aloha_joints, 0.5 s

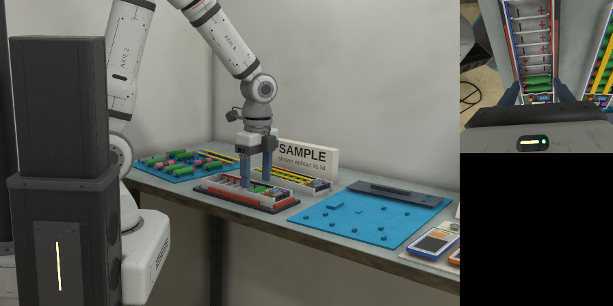R joints 62 9 132 0 39 -117, 230 -322 872, 0 0 -100, 81 -59 0, 71. Torso joints 400. Camera -1035 -352 1257, 97 7 -25, 8 -100 1
[1.088, 0.159, 2.299, 0.005, 0.683, -2.034, 0.64, 0.400]

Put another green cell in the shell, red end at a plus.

[0.885, 0.118, 2.288, 0.001, 0.733, -1.808, 0.70, 0.400]
